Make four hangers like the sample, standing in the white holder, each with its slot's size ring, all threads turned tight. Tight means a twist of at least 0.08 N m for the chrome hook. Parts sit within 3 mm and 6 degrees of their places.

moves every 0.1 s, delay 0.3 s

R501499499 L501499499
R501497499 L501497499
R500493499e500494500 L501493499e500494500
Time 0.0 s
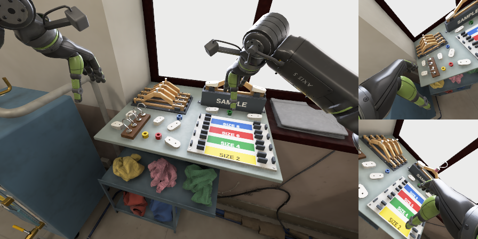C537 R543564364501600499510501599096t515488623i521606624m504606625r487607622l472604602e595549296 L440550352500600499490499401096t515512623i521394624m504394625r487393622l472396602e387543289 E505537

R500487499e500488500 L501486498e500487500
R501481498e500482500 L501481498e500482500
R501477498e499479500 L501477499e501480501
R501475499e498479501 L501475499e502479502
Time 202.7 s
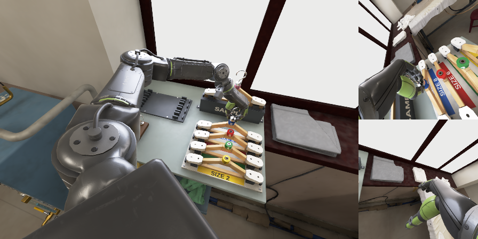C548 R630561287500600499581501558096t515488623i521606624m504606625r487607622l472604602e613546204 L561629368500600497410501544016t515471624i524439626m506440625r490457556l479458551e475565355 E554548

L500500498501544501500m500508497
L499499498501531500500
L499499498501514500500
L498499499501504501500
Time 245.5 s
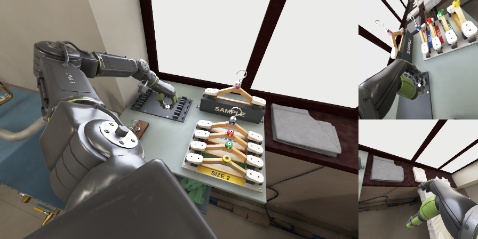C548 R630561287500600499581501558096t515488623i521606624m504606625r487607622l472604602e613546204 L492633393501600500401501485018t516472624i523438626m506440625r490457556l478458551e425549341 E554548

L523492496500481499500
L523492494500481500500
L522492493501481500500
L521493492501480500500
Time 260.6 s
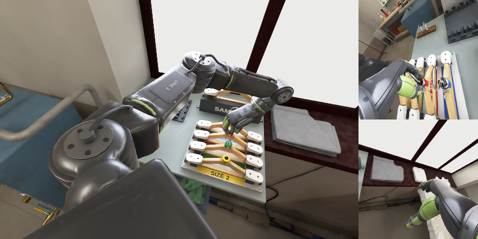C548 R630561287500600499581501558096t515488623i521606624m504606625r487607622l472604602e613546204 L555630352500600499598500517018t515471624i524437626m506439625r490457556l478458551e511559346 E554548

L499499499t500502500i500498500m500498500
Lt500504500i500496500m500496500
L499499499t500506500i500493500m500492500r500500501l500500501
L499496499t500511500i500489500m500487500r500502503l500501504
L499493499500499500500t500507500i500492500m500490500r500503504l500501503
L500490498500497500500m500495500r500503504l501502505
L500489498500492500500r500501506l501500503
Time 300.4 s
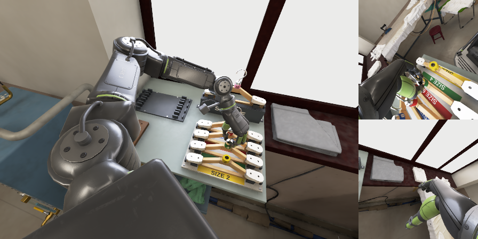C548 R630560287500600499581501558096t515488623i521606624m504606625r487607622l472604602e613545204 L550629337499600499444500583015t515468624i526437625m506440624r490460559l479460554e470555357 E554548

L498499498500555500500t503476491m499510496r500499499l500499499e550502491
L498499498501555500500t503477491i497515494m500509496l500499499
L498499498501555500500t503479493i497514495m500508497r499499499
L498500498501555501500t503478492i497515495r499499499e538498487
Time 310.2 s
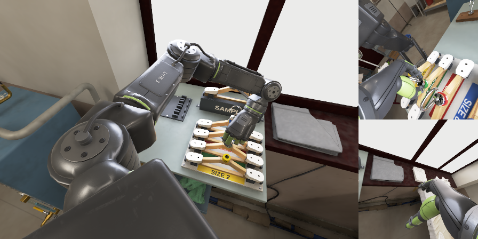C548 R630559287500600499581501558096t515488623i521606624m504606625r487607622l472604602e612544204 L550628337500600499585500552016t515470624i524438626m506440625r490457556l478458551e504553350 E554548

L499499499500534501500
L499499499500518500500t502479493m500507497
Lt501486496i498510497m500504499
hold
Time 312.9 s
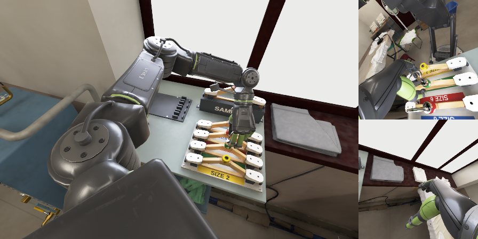C548 R630561287500600499581501558096t515488623i521606624m504606625r487607622l472604602e613545203 L551625337499600500485500599040t515480624i524426625m506425625r490460566l478461559e478553356 E554548

L498499498500459500500e475491497
L498499498500467500500
L499498499500472500500
L499498498500473500500
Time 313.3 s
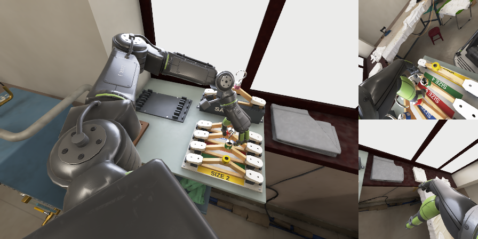C548 R630561287500600499581501558096t515488623i521606624m504606625r487607622l472604602e613546203 L550625338500600499422500562040t515480624i524426625m506425625r490460566l478461559e462549356 E554548

L498499498500473500500e491499499
L498499498500473500500
L498499499500473500500
L499499498500472500500
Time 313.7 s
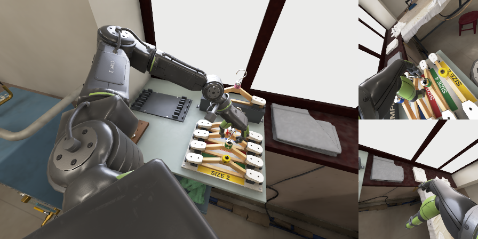C548 R630561287500600499581501558096t515488623i521606624m504606625r487607622l472604602e613545204 L550625338499600499403499523040t515480624i524426625m506425625r490460566l478461559e457547355 E554548

L499499498501468500500
L500499498501463500500
L500498498500459499500
L499498498500453499500e536504504
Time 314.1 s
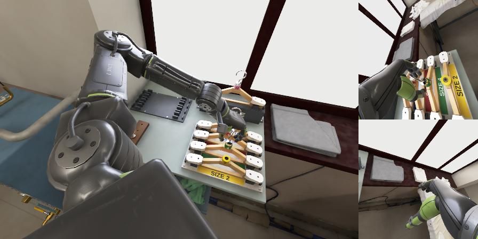C548 R630561287500600499581501558096t515488623i521606624m504606625r487607622l472604602e613546203 L549626338499600499402499481040t515480624i524426625m506425625r490460566l478461559e457550355 E554548

L499499497500449500500
L500499497501448500500e558505500
L500500497501451501500
L501502497500458501500
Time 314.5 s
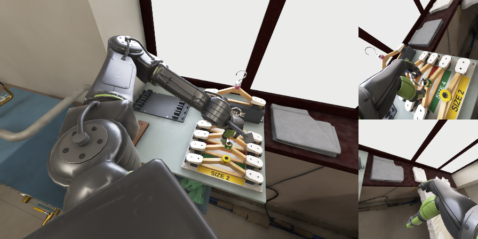C548 R630561287500600499581501558096t515488623i521606624m504606625r487607622l472604602e613545204 L548625338500600499434499425040t515480624i524426625m506425625r490460566l478461559e471553357 E554548

L501506498500469501500e533507494
L501509499500484501500e519506496
L500508500e507506498
L499504499e503502499
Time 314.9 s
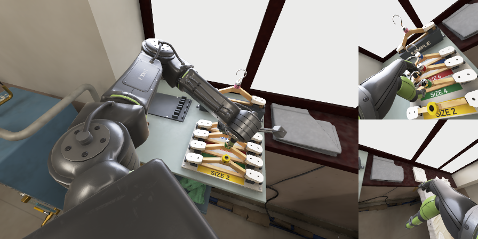C548 R630560287500600499581501558096t515488623i521606624m504606625r487607622l472604602e613545204 L549626337500600499495499400040t515480624i524426625m506425625r490460566l478461559e489556355 E554548

L500501499e501500500
hold
hold
L500500499t500491500i500509500m500509500
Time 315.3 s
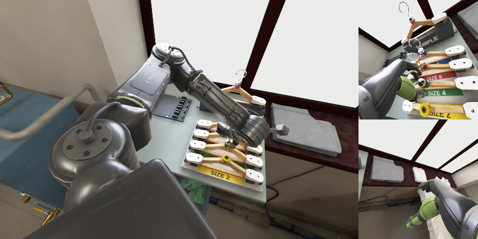C548 R630560287500600499581501558096t515488623i521606624m504606625r487607622l472604602e613545204 L549629337499600499504500400040t515480624i524426625m506425625r490460566l478461559e491557354 E554548

L499501499t500488500i500512500m500512500
Lt500489500i500512500m500512500
L499499499500503500500t500496499i499502499m500502499
L500499499500517500500t501483494i498508497m500506497r500499498l501500499
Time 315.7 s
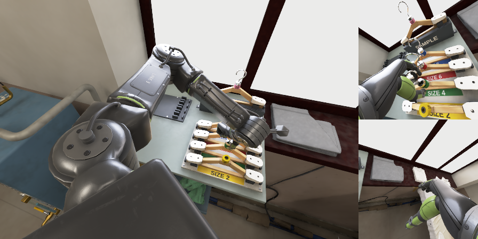C548 R630561287500600499581501558096t515488623i521606624m504606625r487607622l472604602e613545204 L549629337499600499504499400031t515476624i524431625m506430625r490460566l478461559e491558354 E554548

L500500500500534500500t503468486i497516494m499513493r500500497l501500497
L499499500500546499500t505461480i497522491m499518491r500500497e457489507
L499499500500553500500t505463481r500500497l501500497
L499499499500555500500t505463481i497524491m499518491r500500497
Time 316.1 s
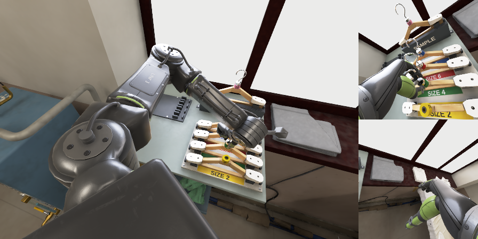C548 R630561287500600499581501558096t515488623i521606624m504606625r487607622l472604602e613545204 L549630337499600499486499401017t515469623i523435625m506437624r490460565l479461559e485557356 E554548

Re500500500 L500499499500554500500r500500497l501499498e455490498
L500499499500546500500i497523492m499517492r500500497l500500498
L500500500499539500500t504465483i497521492m499516493l500500498
L500500499499535500500t503467485i498520493m500514494r500499497l500500498e496484498
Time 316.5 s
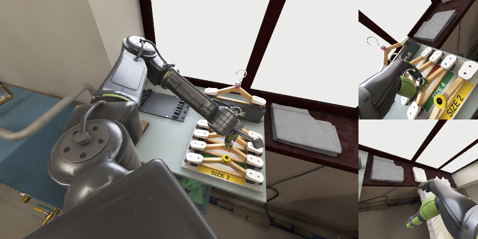C548 R630560287500600499581501558096t515488623i521606624m504606625r487607622l472604602e613545204 L549629337499600499420499441015t516467623i523436625m506438624r490460561l479461555e465552356 E554548

L500499499500531500500t503469486i498519493m500513494l500499498
L500499499500525500500t503471488i498517494m500512495
L500500500500521500500t503473489i497516494m499511495r499499499l500499499
L500499500500520500500t502480493i497512496m500507497l500499499e506497501
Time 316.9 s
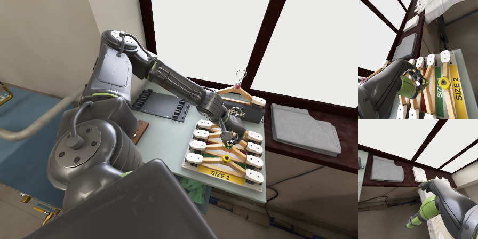C548 R630560287500600499581501558096t515488623i521606624m504606625r487607622l472604602e613545204 L550629337499600499400499495015t515468624i524437625m506439624r490459558l479460552e461545356 E554548

L501499499500520500500t502481493r500499499e502511502
L500500499500523500500t502484495i497510497m500505498r500499499l500499500e500520502
L499500499501529500500t502482494r500498499e503527502
Re500501500 L499499498500534500500t502479493i498513496m500507497e508528502
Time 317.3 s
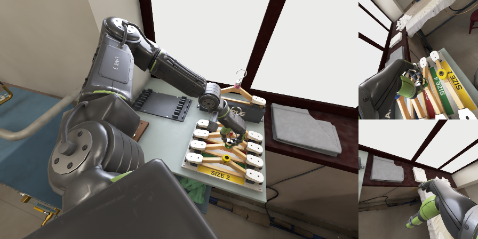C548 R630561287500600499581501558096t515488623i521606624m504606625r487607622l472604602e613545204 L550630337500600499404500527016t515469624i524437625m506439624r490459556l478459551e462545356 E554548

L499499498500536500500t503473489i498516494m500510495
L500500498500544500500t503468486i497519493m500513494
L501500498501553500500t503472488i497517494m499511495
L500499498501556500500t502477491i498514495m499508497e551507498
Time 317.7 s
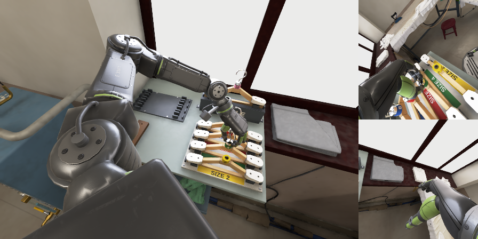C548 R630561287500600499581500558096t515488623i521606624m504606625r487607622l472604602e613545204 L550630337500600499425500566016t515469624i524436625m506439624r490457556l478458551e465555356 E554548

L500499497500556500500t503474489i498516494m500509496
L499499498501557501500t503472488i497517493m500511495e553502491
L499499498501555500500t504471487i496518493e548496489
L499499499501550500500t504471488i496517494
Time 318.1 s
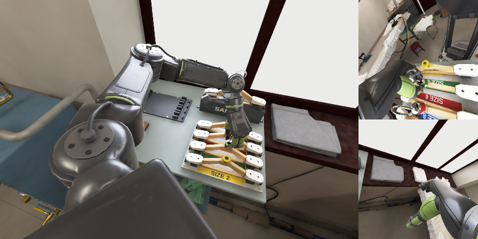C548 R630561287500600499581501558096t515488623i521606624m504606625r487607622l472604602e613545204 L550629337500600499494501600015t515468624i524437625m505439624r490457556l478458551e485558355 E554548

L499499499501542500500t503474490i497516495m500510496e532494489
L499499499501533500500t504471488i497518494m500511495
L499499500501526500500t503474490i498517494m500510496
L498500499501524500500t500480493i498515495m501506497
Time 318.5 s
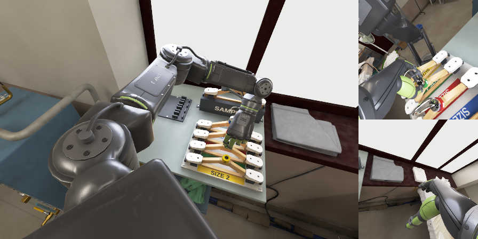C548 R630561287500600499581501558096t515488623i521606624m504606625r487607622l472604602e612545204 L550629336500600499566501575015t515468624i523436625m505439624r490457556l478458551e501556351 E554548

L498499499501524500500t500478491i498516494m501507497
L498499500500524500500t499475490
L498499500500521500500t499473489i498517494m500507497
L498499500500513500500t498472489m500507497
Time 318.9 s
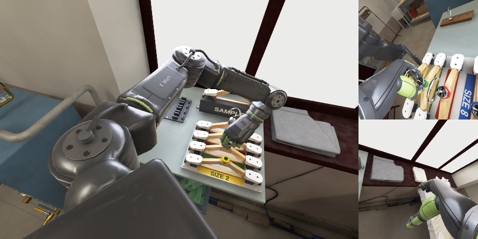C548 R630562287500600499581501558096t515488623i521606624m504606625r487607622l472604602e612546203 L550631336500600499591500542016t517469624i524436625m506440624r490457556l478458551e506557349 E554548

Lt498471488
hold
Lt497472488
Lt497479492i498513496m500504498
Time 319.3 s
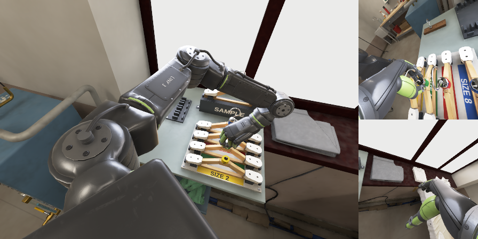C548 R630562287500600499581501558096t515488623i521606624m504606625r487607622l472604602e613546203 L550631336500600499598500518015t519469624i524436625m506441624r490457556l478458551e507556348 E554548

L498499499t499493498i499504499m500502499
L499499499t500501500i500499500m500499500
Lt500503500i500497500m500497500
Lt499504500i500495500m500494500
L499498499t497516500i500484500m500480501r500502504l501502502
L499494499t497517500m500479501l500501503
L499481499t497512500m500486501r500502507l501502506
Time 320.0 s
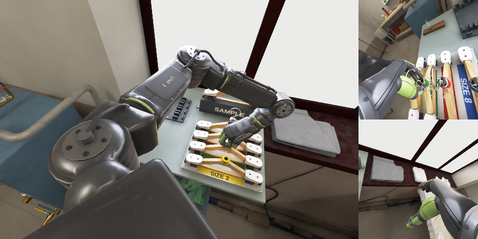C548 R630562287500600499581501558096t515488623i521606624m504606625r487607622l472604602e613546203 L550631336500600499598500518023t519473624i524433626m506438624r490457556l478458551e507556348 E554548

L500468499t498504500r500500504l500501504
L500457499t499500500r500500502l500500502e497477501
L499452499r500500502l500500502e498467499
L499455499e498470498
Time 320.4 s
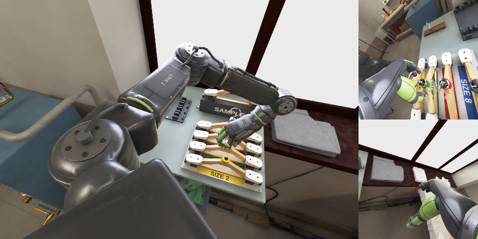C548 R630562287500600499581501558096t515488623i521606624m504606625r487607622l472604602e613546203 L550624336500600499598500518055t516488624i524419626m506419625r490459562l479461556e506553349 E554548

L499464501500498500500r500500502e498484499
L495481511500488500500r500500502l501500501e493498503
L489494524500477500500
L482502536500464500500r500501501l500500501
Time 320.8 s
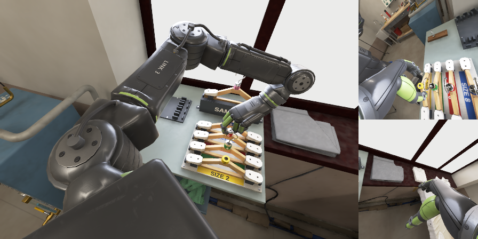C548 R630562287500600499581501558096t515488623i521606624m504606625r487607622l472604602e613546204 L550605337500600499598500519055t515488624i524418626m506419625r490459564l478461558e504541349 E554548

L477505543500455500500
L474507544500451500500e467509510
L474508542500450500500e467508508
L473507538501449500500e463509507
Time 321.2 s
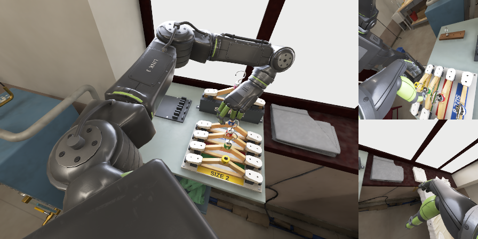C548 R630562287500600499581501558096t515488623i521606624m504606625r487607622l472604602e613546203 L543605351500600499576500565055t515488624i524418626m506419625r490460566l478461559e493545353 E554548

L473508534501450500500e459508504
L472508531500449499500e455506502
L471508527500450499500
L470508524501450500500
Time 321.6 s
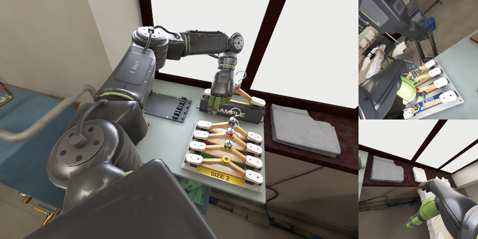C548 R630562287500600499581501558096t515488623i521606624m504606625r487607622l472604602e613546203 L532609369500600500509500600055t515488624i524418626m506419625r490460566l478461559e476548356 E554548

L469508521501450500500
L468508518500449500500
L468508514500450500500
L467509511500449500500
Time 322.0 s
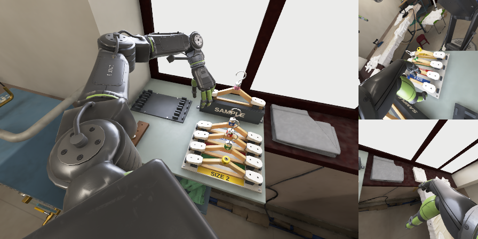C548 R630562287500600499581501558096t515488623i521606624m504606625r487607622l472604602e613546203 L519613381500600500437500577055t515488624i524418626m506419625r490460566l478461559e452551354 E554548

L467509508501449499500
L468508505501451499500e455508468
L469507502500454500500e463507469
L470507499500457500500e470505472
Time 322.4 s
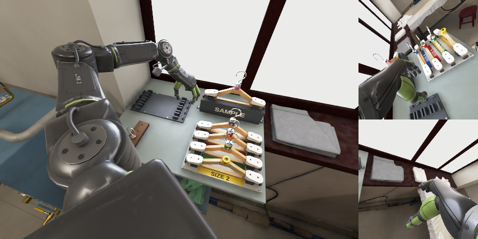C548 R630562287500600499581501558096t515488623i521606624m504606625r487607622l472604602e613546203 L505618387500600500401500510055t515488624i524418626m506419625r490460566l478461559e428554343 E554548

L473506497500461499500
L472508495500462500500
L472507494500462500500
L472506493500462500500e487505481
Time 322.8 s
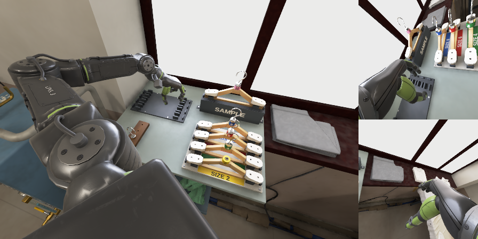C548 R630562287500600499581501558096t515488623i521606624m504606625r487607622l472604602e614546203 L492621388500600499415500448055t515488624i524418626m506419625r490460566l478461559e414556330 E554548

L469507490500459500500
L465508487500455500500
L462510483500453500500e493510487
L459510479501450500500e495512489
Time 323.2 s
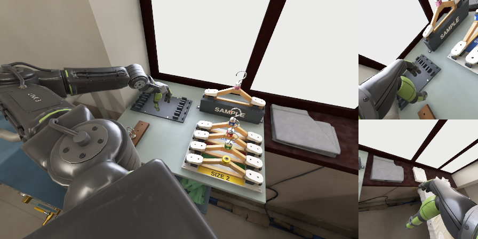C548 R630562287500600499581501558096t515488623i521606624m504606625r487607622l472604602e614546203 L479625385500600499458499409055t515488624i524418626m506419625r490460566l478461559e407557322 E554548

L459510477500450500500e497507494
L459511475500452501500e499507497
L463510475500457501500e498508496
L468509476499464501500
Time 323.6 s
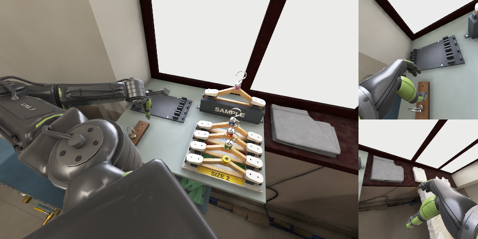C548 R630562287500600499581501558096t515488623i521606624m504606625r487607622l472604602e614546204 L462630377501600500531499405055t515488624i524418626m506419625r490460566l478461559e404561316 E554548

L474508480499471501500
L482507486499480500500
L490504491499488500500
L496501495
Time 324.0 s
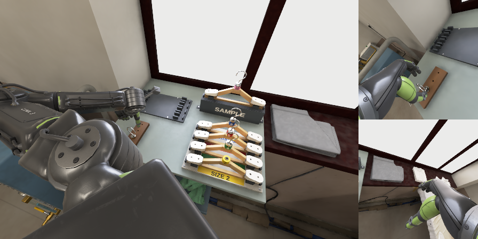C548 R630562287500600499581501558096t515488623i521606624m504606625r487607622l472604602e614546204 L448634367500600500576500435055t515488624i524418626m506419625r490460566l478461559e403563314 E554548

hold
hold
L500508499500500500500
L499517499
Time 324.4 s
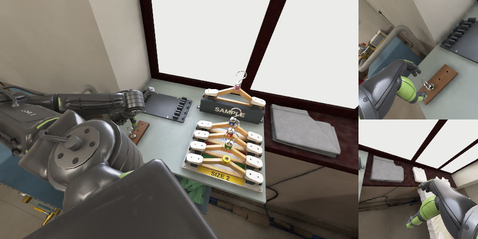C548 R630562287500600499581501558096t515488623i521606624m504606625r487607622l472604602e614546204 L445636365500600500582499443055t515488624i524418626m506419625r490460566l478461559e403564314 E554548

L499525499e508490517
L500529499e514482527
L500529499e517486528
L500526499500499500500e517491525
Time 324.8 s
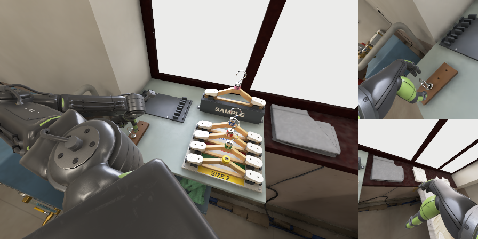C548 R630562287500600499581501558096t515488623i521606624m504606625r487607622l472604602e614546204 L445643365501600500582499443055t515488624i524418626m506419625r490460566l478461559e405562318 E554548

L499519498e514494519
L499511498e511497513
L500504498e506498507
hold
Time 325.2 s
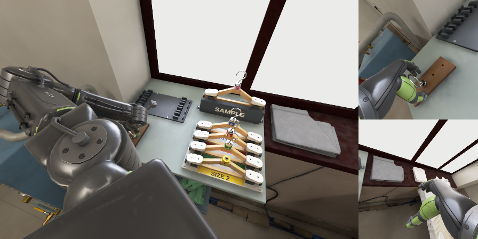C548 R630562287500600499581501558096t515488623i521606624m504606625r487607622l472604602e613546203 L445655365500600499583499444055t515488624i524418626m506419625r490460566l478461559e412557329 E554548

hold
hold
hold
hold
hold
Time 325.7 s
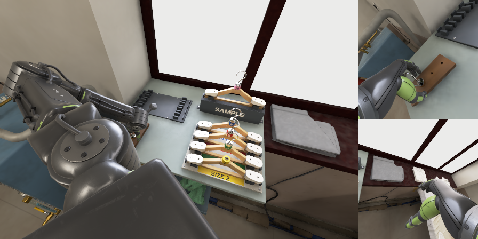C548 R630562287500600499581501558096t515488623i521606624m504606625r487607622l472604602e614546203 L445656365500600499583499444055t515488624i524418626m506419625r490460566l478461559e413557330 E554548

hold
L500499498t500488500i500512500m501512500
L500500498
Lt500489500i499513500m500512500
Lt500490500i499513500m500512500
L500499499t500490500i500506500m500510500
Lt500491500i500507500m500505500
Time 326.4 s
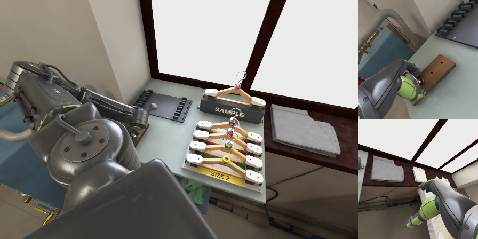C548 R630562287500600499581501558096t515488623i521606624m504606625r487607622l472604602e614546203 L445657365500600499583499444031t515477624i524431626m507430625r490460566l478461559e414557331 E554548

Lt500494498i499506498m500503498
Lt502482493i498513495m499509495r500500498l501500498
Lt502478492i498514495m499511495r500500497
Li498512496m499509496r500500497l501500497
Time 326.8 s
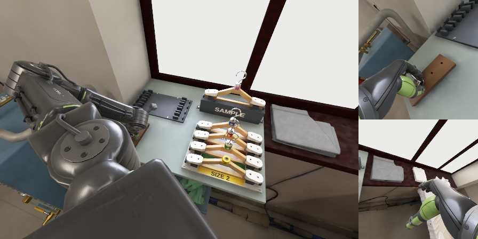C548 R630562287500600499581501558096t515488623i521606624m504606625r487607622l472604602e614546204 L445657365500600499583499444019t515471625i524437626m507438626r490460566l478461559e414557331 E554548

Lt504469487i497517494m499513494r500500497e504496505
Lr500500497l500500498
Lt504468487i497518493m500514494r500500497l500500498
Lt504470487r500500497l500499498
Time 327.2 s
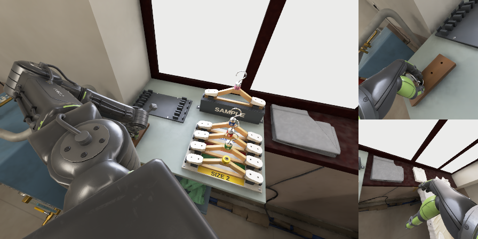C548 R630562287500600499581501558096t515488623i521606624m504606625r487607622l472604602e614546203 L445657365500600500583499444016t515470624i524439626m505439624r490460562l479461556e414556331 E554548

Lt504471488r500499497l500499498
Lt504473489i497517494m500513494l500499498
L500497499t503477492i498515495m500511495r500499498l500499498
L501488498500501500500t502481494i498513496m500509497l500499498e496497496
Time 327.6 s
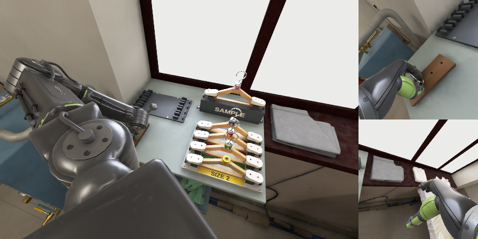C548 R630562287500600499581501558096t515488623i521606624m504606625r487607622l472604602e614546203 L445657365500600499583499444016t515469624i524438626m506439625r490460559l479460554e415556332 E554548

L505477497500504500500t502484495i498511496m499508497r499499499e491493491
L518471491500516500500t502486496i497510497m499507498r499499499
L533471485500529500500t502487496i498509497m500506497
L545472480500540500500t502488497i498508498m500505498r500498499
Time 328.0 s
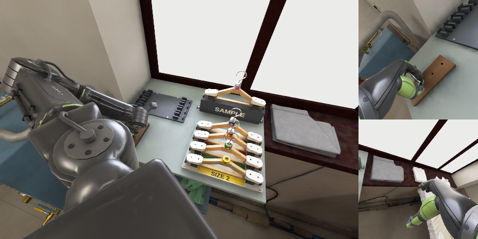C548 R630562287500600499581501558096t515488623i521606624m504606625r487607622l472604602e614546203 L446652364500600499582499442017t515470624i525439626m506439625r490459557l478458551e412554329 E554548

L552475478501546500500t502489497m500504498
L554478482501549500500
L555481487500549500500t502489497e500497500
L556483489500549500500i499507498
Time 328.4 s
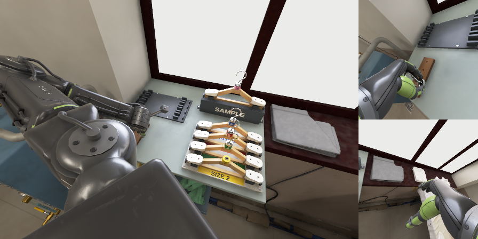C548 R630562287500600499581501558096t515488623i521606624m504606625r487607622l472604602e614546204 L464640357500600499538500407017t515471624i524438626m506439625r490457556l478458551e410550326 E554548

L558483489500550499500t501490498m500503499
L557485483500550500500
L556486476500549500500
L554487468500547499500
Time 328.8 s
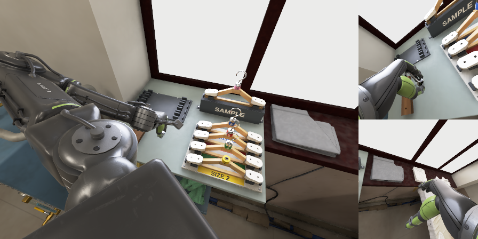C548 R630562287500600499581501558096t515488623i521606624m504606625r487607622l472604602e614546204 L489633352499600500464499407018t516471624i524438626m506439625r490457556l478458551e412549328 E554548

L552488464500547499500
L552489464499548499500
L552489466499548499500
L550491471500546499500
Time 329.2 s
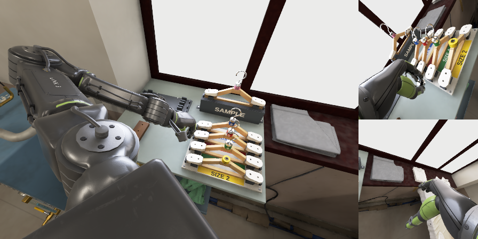C548 R630562287500600499581501558096t515488623i521606624m504606625r487607622l472604602e613546204 L512627339499600501411500455018t515471625i524438626m506439625r490457556l478458551e420551337 E554548

L548493477500543499500e552515528
L540496482500536499500e550509522
L532498486500529499500
L521501489500520500500
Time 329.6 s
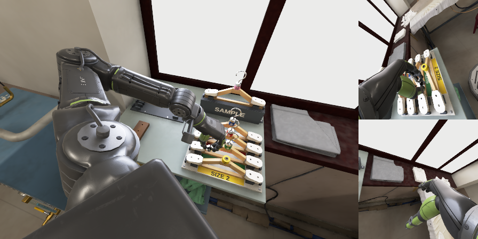C548 R630562287500600499581501558096t515488623i521606624m504606625r487607622l472604602e613546203 L534624326500600500403500523018t515471625i524438626m506439625r490457556l478458551e440558350 E554548

L512502492500513500500
L505502496
L501500498500501499500
hold
